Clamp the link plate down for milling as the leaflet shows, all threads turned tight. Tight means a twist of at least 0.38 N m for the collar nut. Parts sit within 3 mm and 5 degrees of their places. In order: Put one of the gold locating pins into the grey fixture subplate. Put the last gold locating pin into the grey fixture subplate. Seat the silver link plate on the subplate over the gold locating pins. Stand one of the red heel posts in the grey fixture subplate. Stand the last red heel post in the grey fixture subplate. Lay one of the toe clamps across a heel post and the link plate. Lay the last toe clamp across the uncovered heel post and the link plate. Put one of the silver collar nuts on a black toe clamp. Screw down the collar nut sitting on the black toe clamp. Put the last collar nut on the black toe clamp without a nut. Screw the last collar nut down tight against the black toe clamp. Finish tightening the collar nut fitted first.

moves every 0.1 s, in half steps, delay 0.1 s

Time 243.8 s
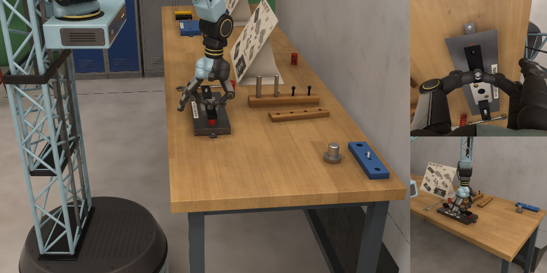C527 R500671644493600502405493531010t500481658i530595677m500514660r470596676e465498609

R497502500500606500500
R497502500500606500500m500487493
R497502500500604500500
R497502500500604500500
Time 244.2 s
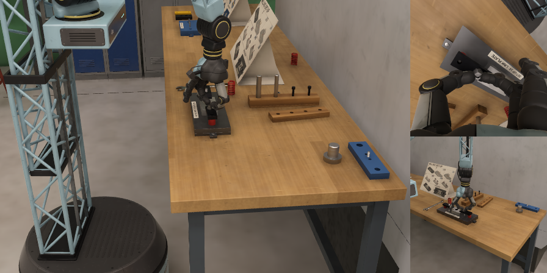C527 R500671644497600506454493588010t500481658i530595677m500514660r470595676e468493618

R497500500500582500500t500505498m500493497
Rt500499500m500499500
R497502500499486501500m500501500
R497502500499440501500t500499500
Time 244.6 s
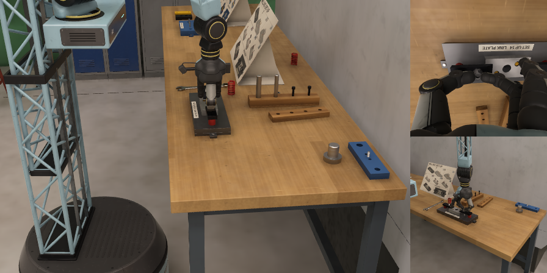C527 R500671644500600507497493600011t500480658i530595677m500515660r470595676e470491623

R500502500500412500500t500499500m500501500
R500502500501400499500t500498500m500501500
R500502500500400500500t500495500i500502499m500505500r500502499
R500500500500400500500t500494500i500516491m500507500r500515492
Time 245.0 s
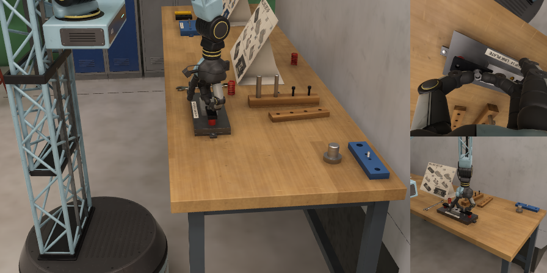C527 R500671644496600505440493580015t500479658i530595677m500517660r470595676e467496613

R501500501500400500500t500494500i500519489m500507500r500520489
R500500500500402500500t500497500i500519488m500503500r500520488
R500500500501404501500t500501500i500516489r500516489
R500500500501404501500i500512491m500499500r500511491
